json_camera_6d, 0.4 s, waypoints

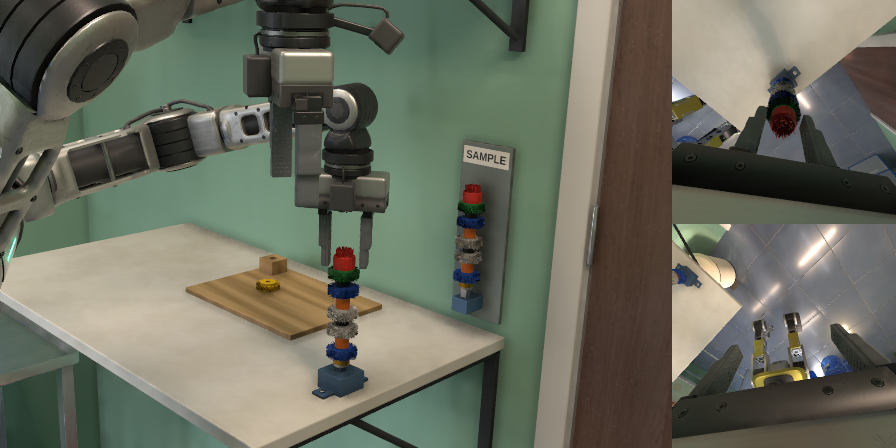R -40 -43 800, -3 96 27, 25 27 -93, 110. L 12 47 1183, -2 96 27, 98 7 -16, 42. Base. Camera 1402, 3 -96 -27
{"right": {"position": [-0.040, -0.043, 0.800], "rotation": [0.969, -0.042, 0.243, 0.245, 0.268, -0.932], "gripper": 0.110}, "left": {"position": [0.012, 0.047, 1.183], "rotation": [0.173, -0.260, 0.950, 0.985, 0.070, -0.160], "gripper": 0.042}, "base": [0.000, 0.000, 0.000]}

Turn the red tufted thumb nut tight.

{"right": {"position": [-0.040, -0.043, 0.800], "rotation": [0.969, -0.042, 0.243, 0.245, 0.268, -0.932], "gripper": 0.110}, "left": {"position": [0.012, 0.047, 1.184], "rotation": [-0.575, -0.233, 0.784, 0.818, -0.137, 0.559], "gripper": 0.042}, "base": [0.000, 0.000, 0.000]}
